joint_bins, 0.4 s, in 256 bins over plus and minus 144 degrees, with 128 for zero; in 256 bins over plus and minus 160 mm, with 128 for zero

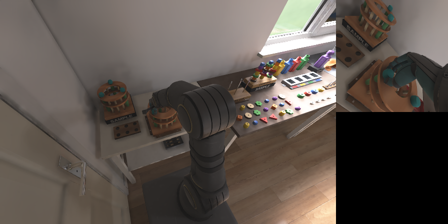R joints -7 12 -4 121 -4 10 6, 502 35 167, -1 0 -100, 100 2 -1, 19, tips 10 22 104, 21 54 106, 5 53 105. Torso joints 574. Base. Camera 13 132 743, 61 -22 -76, -34 -94 0

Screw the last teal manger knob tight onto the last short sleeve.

107 133 112 124 109 141 173 13 128 128 128 128 128 128 128 128 128 128 128 128 128
